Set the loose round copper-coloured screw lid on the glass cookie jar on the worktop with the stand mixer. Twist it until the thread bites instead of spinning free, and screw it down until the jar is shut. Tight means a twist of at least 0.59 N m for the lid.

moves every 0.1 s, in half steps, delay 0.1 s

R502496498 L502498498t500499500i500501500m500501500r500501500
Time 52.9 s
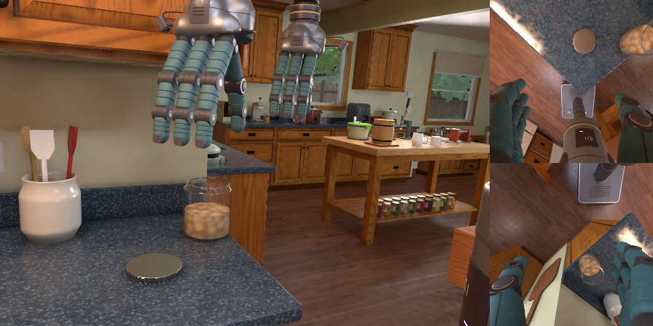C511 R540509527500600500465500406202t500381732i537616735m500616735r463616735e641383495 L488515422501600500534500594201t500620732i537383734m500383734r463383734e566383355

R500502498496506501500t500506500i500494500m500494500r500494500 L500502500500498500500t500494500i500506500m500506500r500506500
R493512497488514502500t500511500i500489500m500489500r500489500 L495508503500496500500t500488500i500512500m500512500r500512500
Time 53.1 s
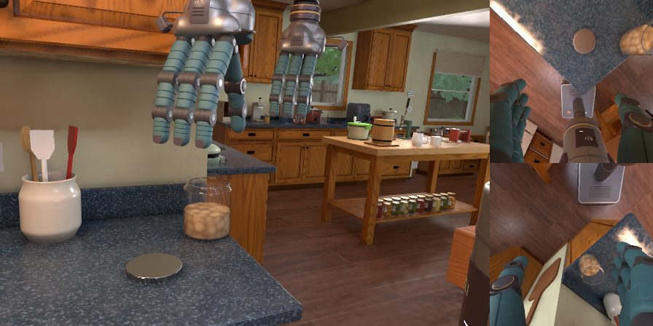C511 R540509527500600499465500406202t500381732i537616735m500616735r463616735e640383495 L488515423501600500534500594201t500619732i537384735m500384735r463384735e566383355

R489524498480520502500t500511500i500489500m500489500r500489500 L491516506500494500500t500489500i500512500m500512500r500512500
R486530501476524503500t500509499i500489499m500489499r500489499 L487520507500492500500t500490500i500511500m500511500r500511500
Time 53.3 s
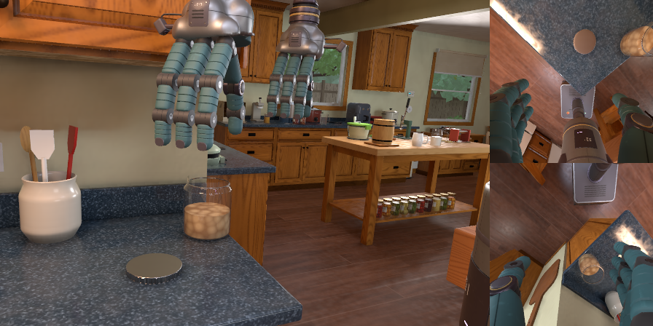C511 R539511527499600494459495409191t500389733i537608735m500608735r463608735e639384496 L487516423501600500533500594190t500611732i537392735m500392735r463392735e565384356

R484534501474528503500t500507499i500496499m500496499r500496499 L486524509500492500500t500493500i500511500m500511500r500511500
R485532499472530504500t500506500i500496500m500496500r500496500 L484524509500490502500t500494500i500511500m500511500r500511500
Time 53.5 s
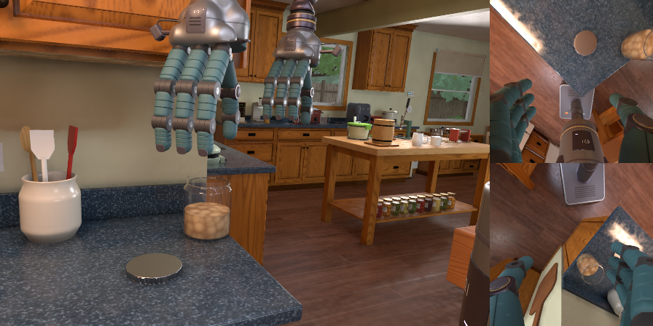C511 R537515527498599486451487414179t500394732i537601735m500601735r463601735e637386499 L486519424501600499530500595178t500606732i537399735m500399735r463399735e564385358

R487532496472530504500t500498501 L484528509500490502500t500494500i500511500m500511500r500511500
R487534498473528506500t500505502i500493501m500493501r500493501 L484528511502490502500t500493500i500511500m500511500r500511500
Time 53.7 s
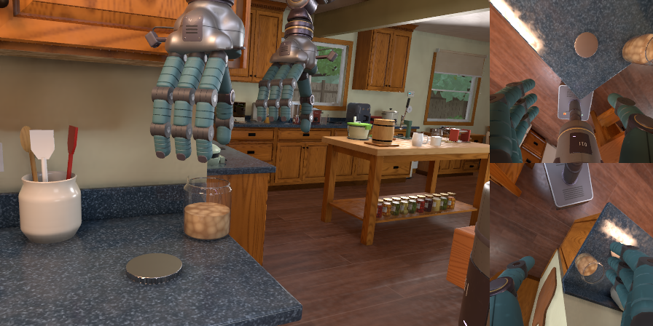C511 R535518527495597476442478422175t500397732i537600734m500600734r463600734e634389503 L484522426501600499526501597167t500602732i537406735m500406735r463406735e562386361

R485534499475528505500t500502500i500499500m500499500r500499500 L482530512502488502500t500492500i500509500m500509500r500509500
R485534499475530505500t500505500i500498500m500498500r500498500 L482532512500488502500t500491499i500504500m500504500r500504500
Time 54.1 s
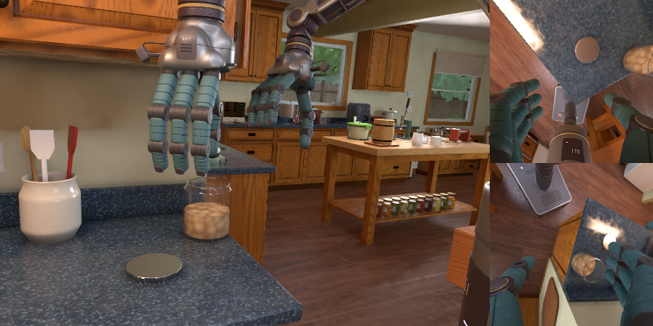C511 R531526526486590460428463442169t500400733i537597735m500597735r463597735e631395510 L480530429501600499518501598149t500593732i537415735m500415735r463415735e558390366

R487534496472528504500 L482530510502488502500t500498501i500504500m500504500r500504500
R487534496474530503500 L480530510500488502500t500499500i500501500m500501500r500501500
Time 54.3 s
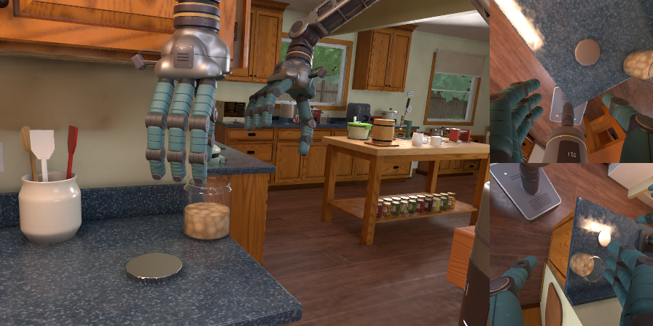C511 R529530526481586452423457453166t500402733i537596735m500596735r463596735e630398514 L478533430501600500514500599145t500589732i537416735m500416735r463416735e555392368

R487536495475530505500 L480532512500488502500t500499500
R489536496475530505500 L482530512502488502500t500491500i500503500m500503500r500503500
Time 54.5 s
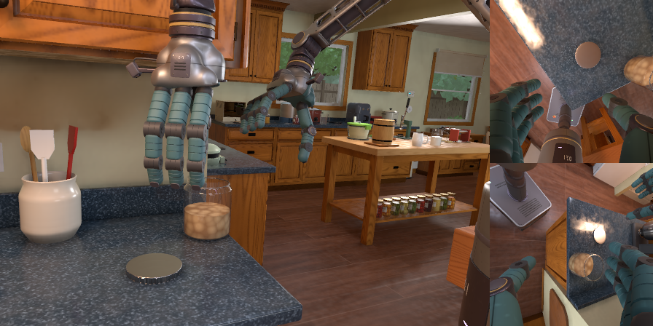C511 R528533526475581447419453466171t500399732i537599735m500599735r463599735e629402518 L475537432501600499510501600143t500589732i537417735m500417735r463417735e553394371

R489536496473528506500 L484532511502490502500t500497500i500500499m500500499r500500499
R489534494472528504500 L482530510500490502500t500496500i500502500m500502500r500502500
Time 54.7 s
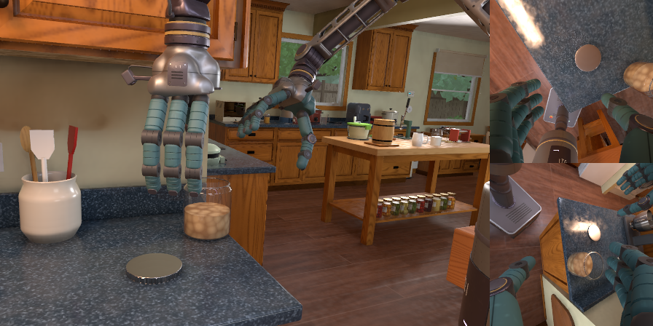C511 R526537525468575442416449480172t500399732i537599735m500599735r463599735e629405522 L473540433501600500505500600139t500585732i537418735m500418735r463418735e551396374

R489536494474530503500 L480530512500488502500t500501500i500499500m500499500r500499500
R487536495475530505500 L480530512500488502500i500499500m500499500r500499500
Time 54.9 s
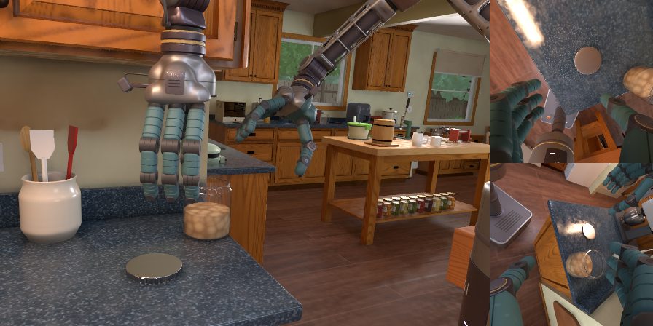C511 R524541525461569438415447494172t500399732i537599735m500599735r463599735e630410526 L471544435501600499501501600137t500584732i537419734m500419734r463419734e549399377

R489534494475530505500 L482530512502490502500
R491536494474530503500 L484530511502490502500i500499500m500499500r500499500
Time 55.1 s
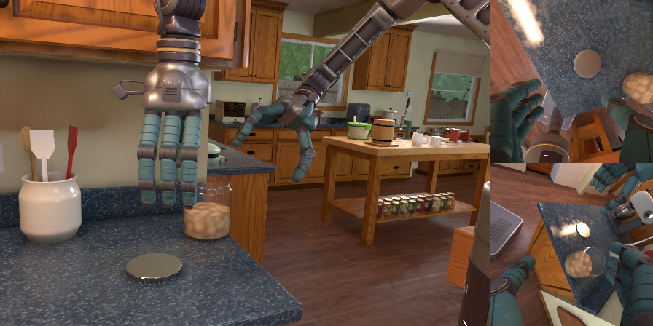C511 R522545525454562437416446508172t500399732i537599735m500599735r463599735e630414530 L469547436501600499497501600138t500585732i537418734m500418734r463418734e547401379

R488536492474530503500 L482530512503488504500
R488536492475530505500 L482532512501488504500
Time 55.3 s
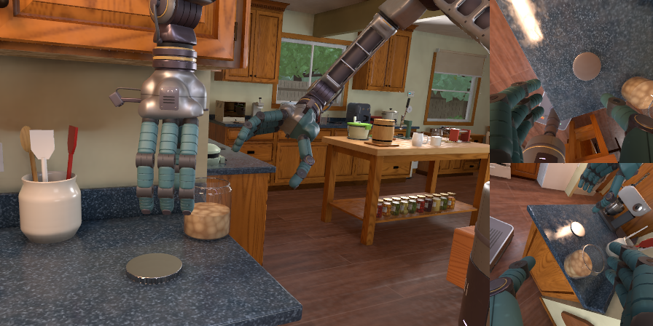C511 R521549524447556437418447523172t500399732i537599735m500599735r463599735e632418533 L467551438501600500493500600139t500585732i537418734m500418734r463418734e545404382

R488536492473530506500 L484532511500490502500
R488534492473530506500 L484532513500490502500
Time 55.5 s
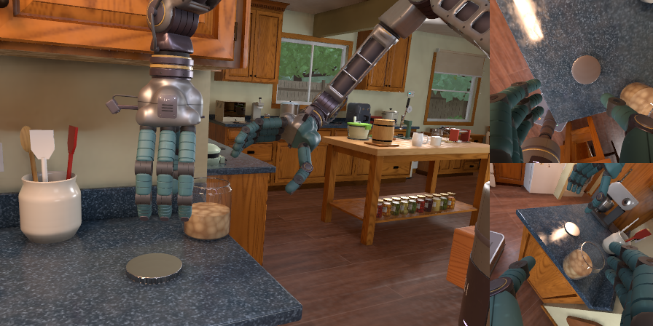C511 R519553524439549438422449536172t500399732i537599735m500599735r463599735e633423537 L465555439501600500488500599139t500585732i537417734m500417734r463417734e544407384

R490536490474530503500 L484532511502490502500
R490536492474530503500 L486534511502490502500
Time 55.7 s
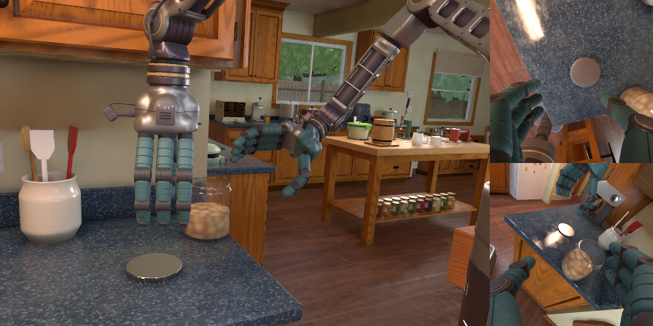C511 R517557524432542440427452549172t500399732i537599735m500599735r463599735e635428541 L463559441501600500484501599139t500585732i537417734m500417734r463417734e542410387

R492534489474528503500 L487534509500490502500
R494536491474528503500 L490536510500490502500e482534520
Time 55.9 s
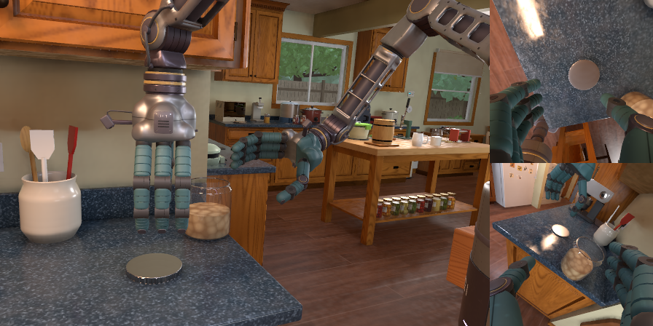C511 R516561524425536444434457561172t500399732i537599735m500599735r463599735e637434545 L461563443501600500481500598139t500585732i537417734m500417734r463417734e540413389

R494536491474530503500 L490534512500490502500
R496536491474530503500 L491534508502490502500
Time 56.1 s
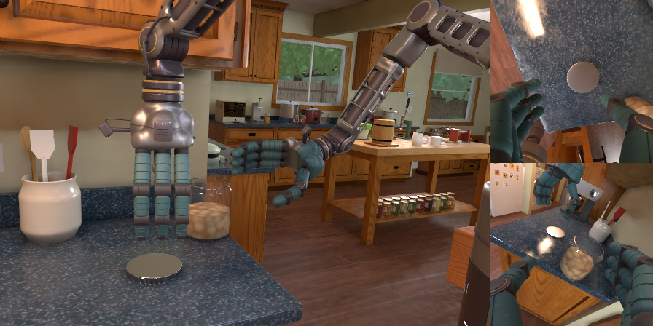C511 R514565523420530449441463572172t500399732i537599735m500599735r463599735e639440548 L460567444501600499477501597139t500585732i537417734m500417734r463417734e538416391

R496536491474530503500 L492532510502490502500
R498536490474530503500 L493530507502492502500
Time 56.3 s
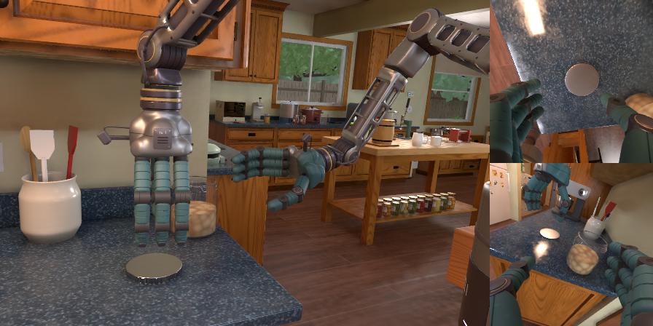C511 R513568523414524455449470581172t500399732i537599735m500599735r463599735e642447551 L459571445501600500473501596139t500585732i537417734m500417734r463417734e537419393

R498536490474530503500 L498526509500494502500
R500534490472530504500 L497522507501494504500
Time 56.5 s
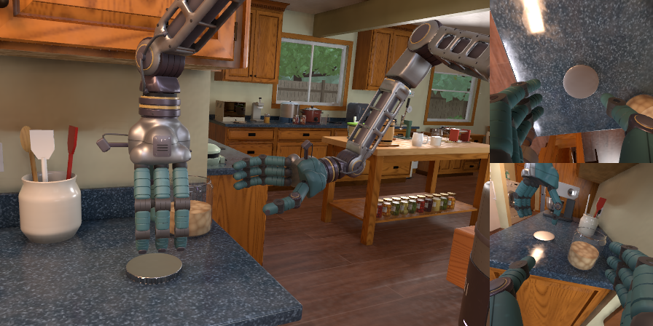C511 R513573523409520463459478588172t500399732i537599735m500599735r463599735e645454554 L458574446501600500471501596139t500585732i537417734m500417734r463417734e535422395

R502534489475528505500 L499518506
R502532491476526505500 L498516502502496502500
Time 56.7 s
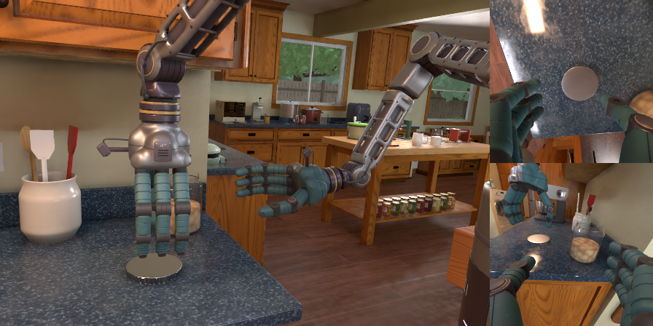C511 R512576523406515471469487594172t500399732i537599735m500599735r463599735e648462557 L458577447500600500468500595139t500585732i537417734m500417734r463417734e535424396

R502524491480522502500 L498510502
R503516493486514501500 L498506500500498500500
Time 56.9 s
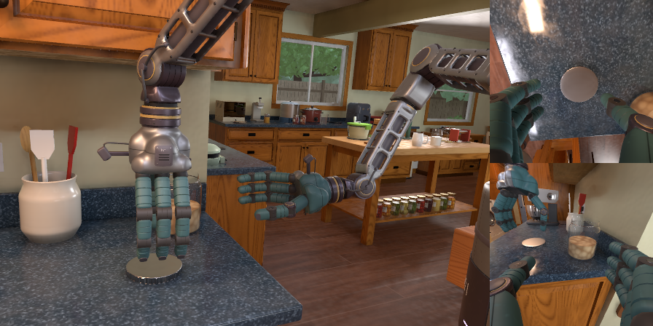C511 R513580522403512479478495597172t500399732i537599735m500599735r463599735e650471559 L458579448500600500467500594139t500585732i537417734m500417734r463417734e535425397

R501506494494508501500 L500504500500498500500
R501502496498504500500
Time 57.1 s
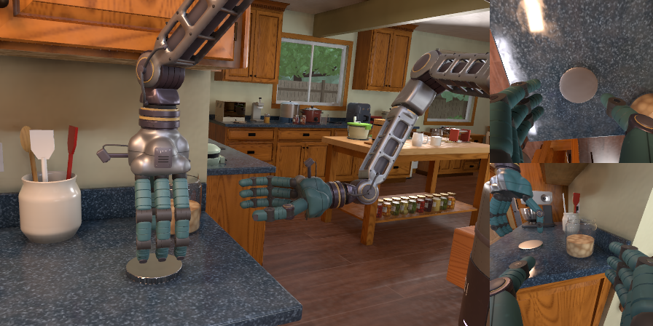C511 R513582522402511483482499598172t500399732i537599735m500599735r463599735e652475559 L457579448500600500467500594139t500585732i537417734m500417734r463417734e534426398

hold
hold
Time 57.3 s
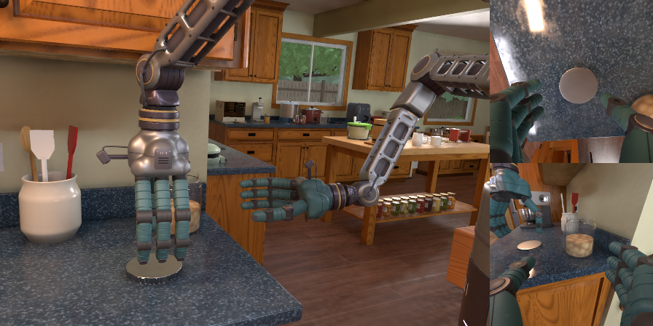C511 R512582522402510484484499599172t500399732i537599735m500599735r463599735e652477559 L457580448500600500466500594139t500585732i537417734m500417734r463417734e534426398

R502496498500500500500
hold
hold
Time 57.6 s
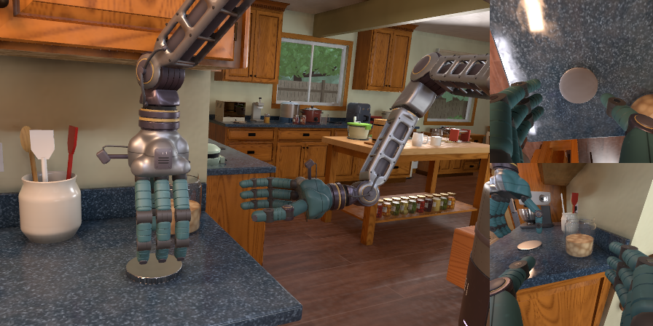C511 R513582522402510484484500599172t500399732i537599735m500599735r463599735e652477559 L457580448500600500466500594139t500585732i537417734m500417734r463417734e534426398

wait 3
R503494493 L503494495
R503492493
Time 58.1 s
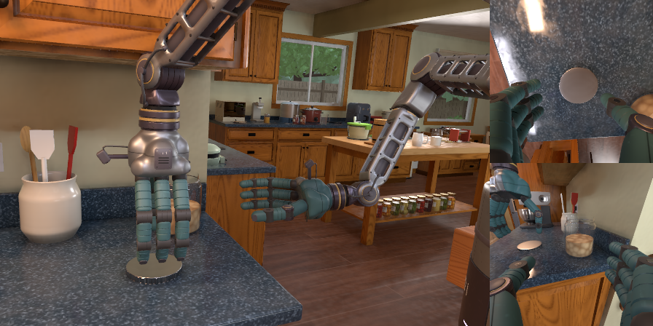C511 R512582522402510484484500599172t500399732i537599735m500599735r463599735e652477559 L457580448500600500466500594139t500585732i537417734m500417734r463417734e534426398

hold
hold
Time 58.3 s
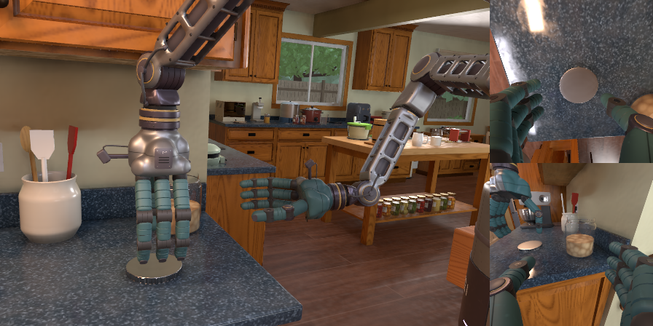C511 R513582522402510484484500599172t500399732i537599735m500599735r463599735e652477559 L457580448500600500466500594139t500585732i537417734m500417734r463417734e534426398

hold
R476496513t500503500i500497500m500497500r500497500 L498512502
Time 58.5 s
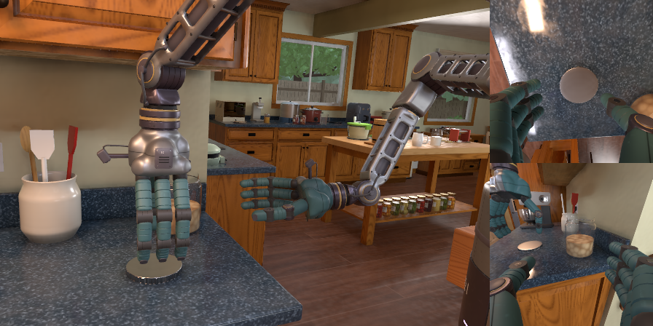C511 R513581522402510484484500599172t500399732i537599735m500599735r463599735e652477559 L458579448500600500466500594139t500585732i537417734m500417734r463417734e534426398

R450494526t500504501i500499500m500499500r500499500 L496526509500498500500
R423494534t500503500 L493538516
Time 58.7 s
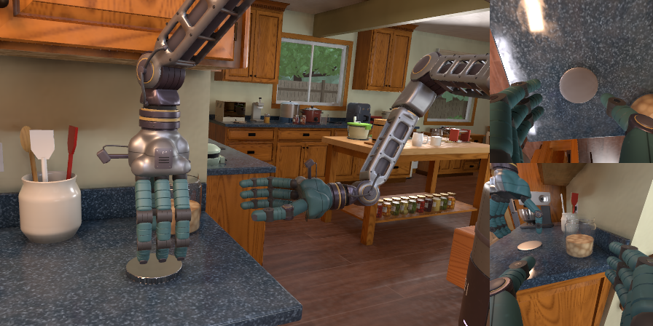C511 R511581523402510484484500599172t500399732i537599735m500599735r463599735e651477559 L457580448500600500466500594139t500585732i537417734m500417734r463417734e534427398

R410496530 L491536516
R403498514t500506501i500497501m500497501r500497501 L496532511500498502500
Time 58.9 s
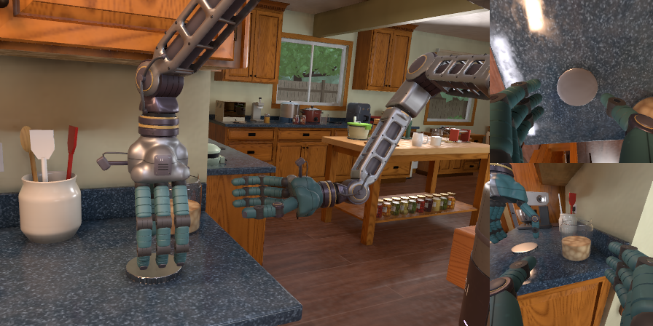C511 R504581526402510483483500599168t500401732i537598735m500598735r463598735e646478559 L456585450500600500465500594139t500585732i537417734m500417734r463417734e533430400

R401500495t500511502i500494501m500494501r500494501 L497526507
R401502483t500511502i500494501m500494501r500494501 L499520504
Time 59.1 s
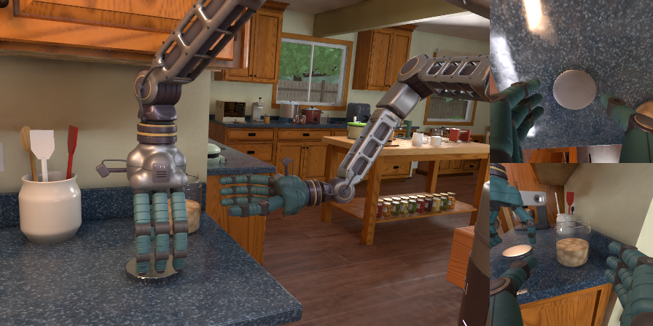C511 R493582529402510482482500598167t500403732i537598735m500598735r463598735e640480558 L456589452500600499465501594139t500585732i537417734m500417734r463417734e532434402

R400504481t500496499i500502499m500502499r500502499 L498518500
R402506481t500497499i500501499m500501499r500501499 L500518498
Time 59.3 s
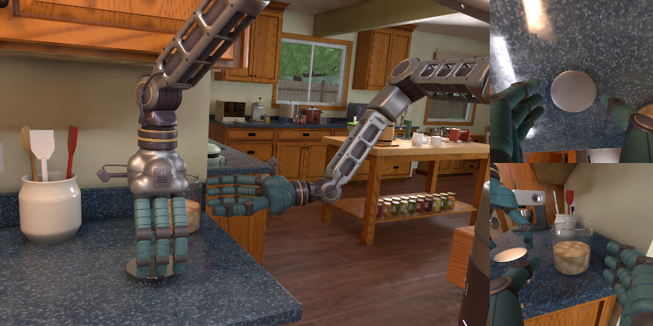C511 R483583527402509482482500598155t500410734i537593736m500593736r463593736e632483557 L455591453500600499465500594139t500585732i537417734m500417734r463417734e531436403

R409504482t500494498e438534484 L502518498
R427502484t500501499i500497500m500497500r500497500 L502516498
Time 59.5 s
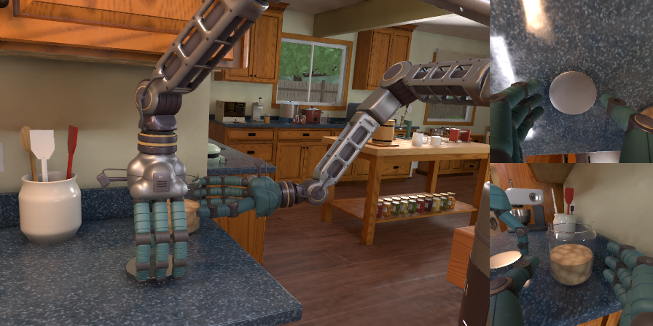C511 R472584526402509483482500598160t500406733i537595735m500595735r463595735e625486555 L455594453500600500465500594139t500585732i537417734m500417734r463417734e531437404

R444502487t500503499i500496500m500496500r500496500 L504516497t500497499i500503500m500503500r500503500
R457498490i500496500m500496500r500496500 L502514498t500497500i500502500m500502500r500502500
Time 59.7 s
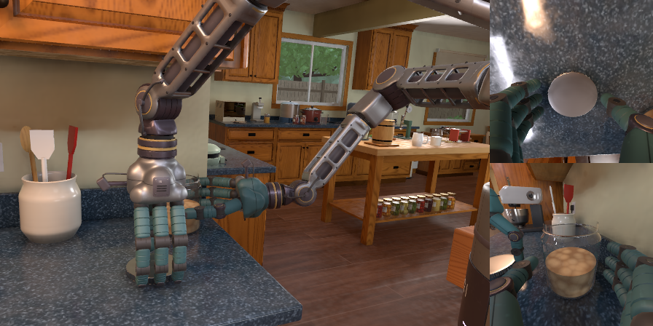C511 R464585524402510483483500598160t500406732i537594735m500594735r463594735e620490554 L455596453500600500465500594139t500585732i537417734m500417734r463417734e530439404

R465498491i500496500m500496500r500496500 L502514498t500493500i500504500m500504500r500504500
R480498494t500499500i500500499m500500499r500500499 L502510498t500501500i500501500m500501500r500501500
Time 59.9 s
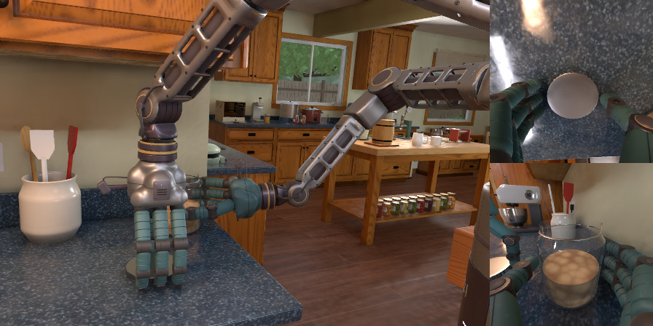C511 R459585523402510483483500599155t500408732i537591735m500591735r463591735e616491553 L455598453499600500465500594135t500583732i537419734m500419734r463419734e530440405

Rt500506501i500497500m500497500r500497500 Lt500496500i500503500m500503500r500503500
Rt500498500i500501500m500501500r500501500 Lt500496500i500503500m500504500r500504500
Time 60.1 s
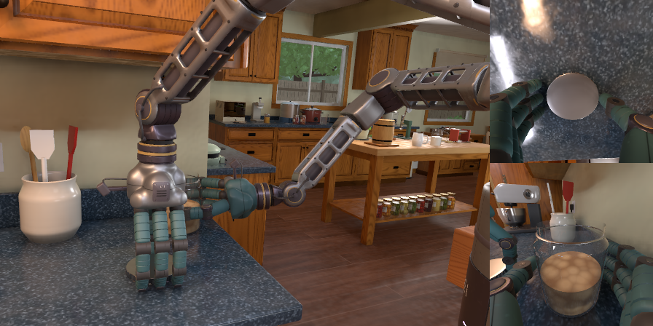C511 R456585523402510483483500599153t500409732i537590735m500590735r463590735e614492552 L455598453500600499465501593133t500581732i537420734m500419734r463419734e530441405

Rt500505501i500496501m500496501r500496501 L501506496502500502500
R500496498t500499499i500497500m500497500r500497500 Lt500495501i500504501m500505501r500505501
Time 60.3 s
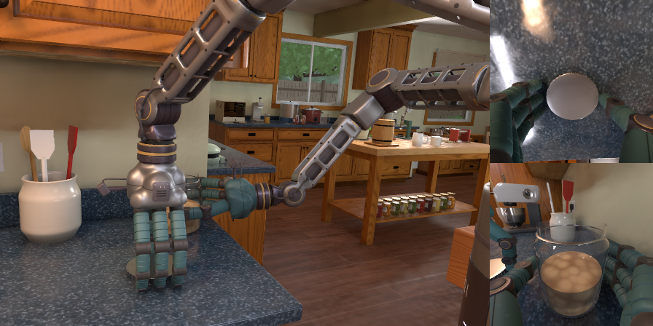C511 R456585523402510484484500599150t500411733i537589735m500589735r463589735e614492552 L455598453500600499465501593132t500581732i537421734m500420734r463419734e530441405

Rt500503500i500496500m500496500r500496500 L502504498t500490500i500507501m500508501r500508501
R497496496t500502499i500496499m500496499r500496499 L502502498t500484500i500509501m500511501r500511501
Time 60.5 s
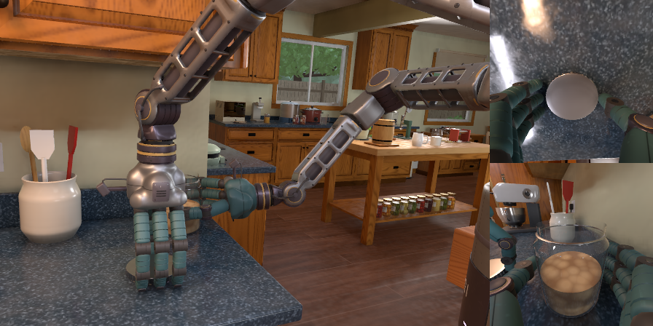C511 R456585523402510484484500599148t500411733i537587735m500587735r463587735e614492552 L455598453500600499464501593130t500580732i537422734m500420734r463420734e530441405

Ri500496500m500496500r500496500 L502502498i500509500
Rt500502500i500495500m500495500r500495500 Lt500488500i500508500m500510500r500509500
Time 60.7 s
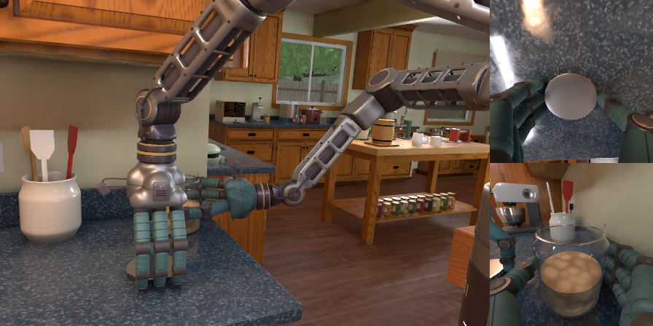C511 R456585523402510484484500599145t500412732i537585735m500585735r463585735e614492552 L455598453500600499464501593122t500574732i537425735m500424735r463424734e530441405

Rt500503500i500495500m500495500r500495500 Lt500489499m500512500r500508500
Rt500503500i500495500m500495500r500495500 Lt500486499i500506500m500516500r500510500
